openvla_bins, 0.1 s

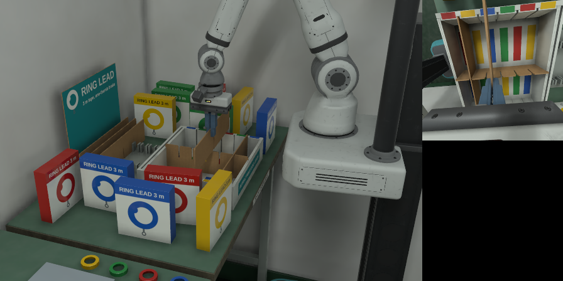R 0 -26 1498, 0 89 46, -94 -15 29, 2. Base. Camera 772, 1 -90 -43

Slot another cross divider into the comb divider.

131 129 127 128 128 128 0 128 128 128
